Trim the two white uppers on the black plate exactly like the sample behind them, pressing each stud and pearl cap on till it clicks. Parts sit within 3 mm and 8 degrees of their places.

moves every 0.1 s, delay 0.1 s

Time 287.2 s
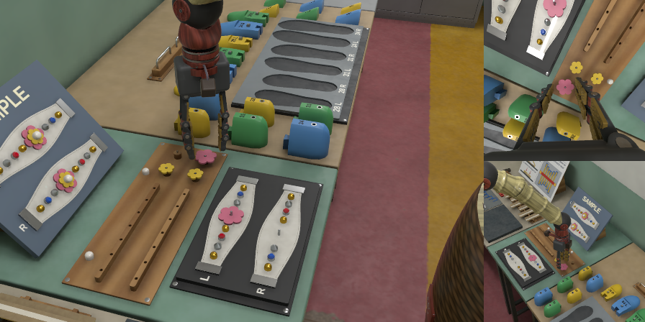C537 R485652459501600499403501477049e544507413

hold
R500498499
hold
hold
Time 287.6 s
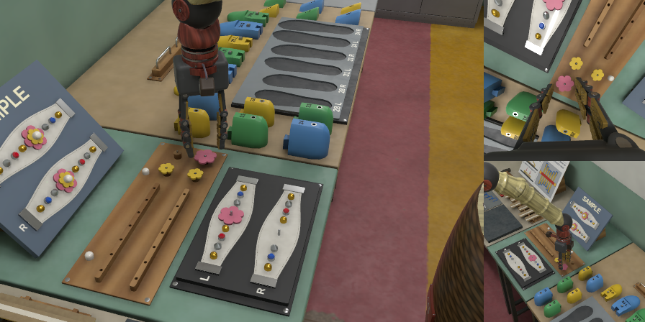C537 R484652461500600500403500477049e544509414

hold
hold
hold
R501498498
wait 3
R500498499
hold
hold
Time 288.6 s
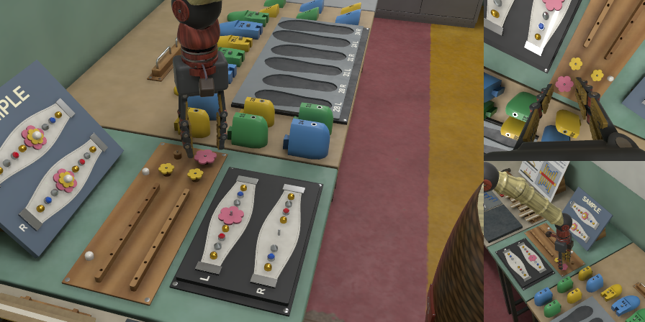C537 R484652460500600500403500477049e544509414

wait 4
R501502499
R501506499
R502509499
R501508499
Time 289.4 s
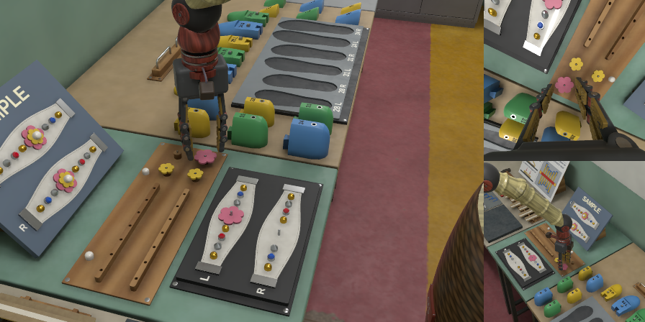C537 R484654460500600500403500477049e543510414

R501505499
R500502499
hold
hold
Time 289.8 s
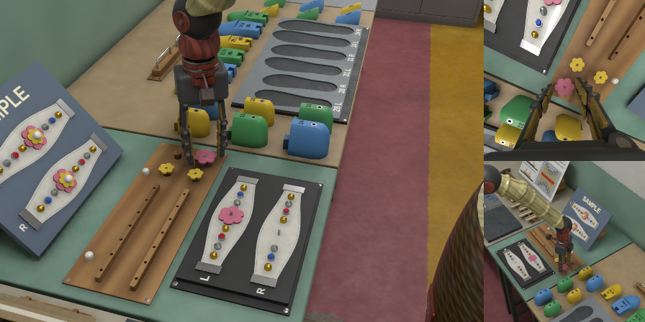C537 R484657460501600500403500477049e542512415

R501498499500500501484
R501498499
hold
hold
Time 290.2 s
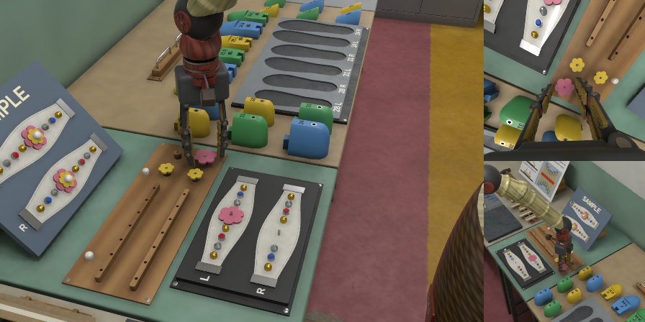C537 R484657460500600500403500477049e543512415

hold
hold
hold
hold
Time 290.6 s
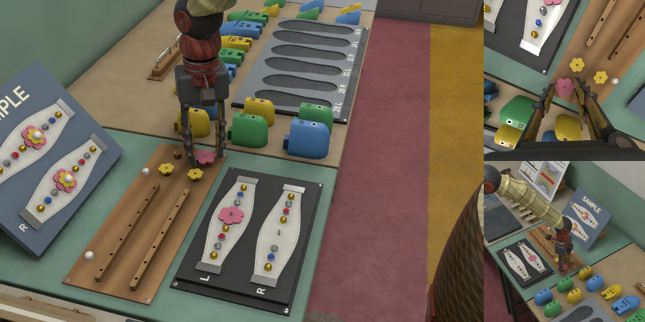C537 R484657460500600500403500477042e543512415

hold
hold
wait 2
R501494499
R501490498
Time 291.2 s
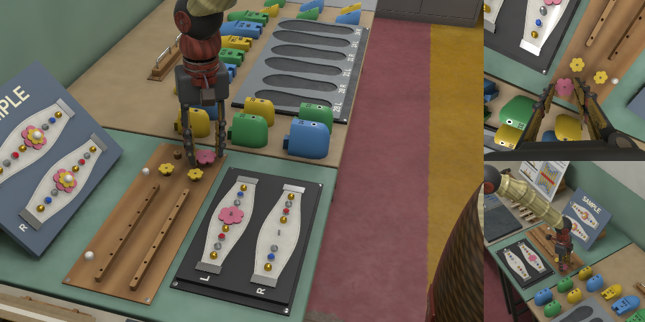C537 R484657460500600500403500477042e543512415

R502485497
R504483494
R507484489
R511487482
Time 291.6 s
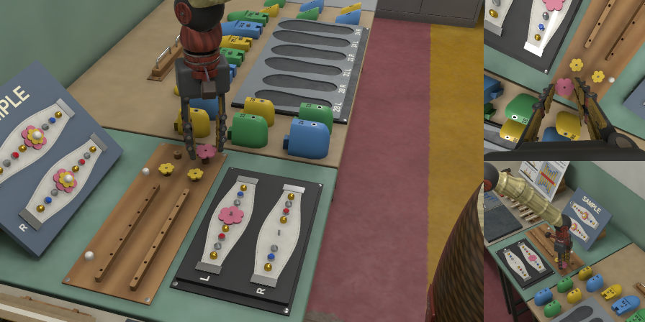C537 R485652459499600500403499477042e545506412

R517493474
R521496467
R525499461
R527498458
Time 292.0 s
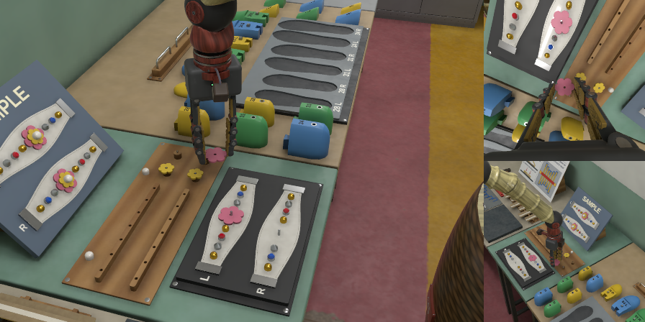C537 R491649450499600500403499477042e548501407

R528499457
R528499457
R528499457
R528499458
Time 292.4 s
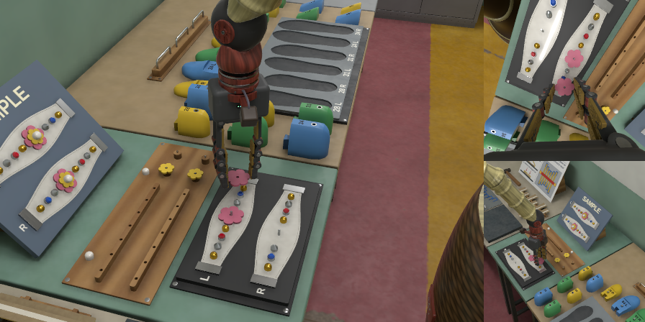C537 R503649430499600500403499477042e555492396

R527500459
R525501462
R521502468
R516503475
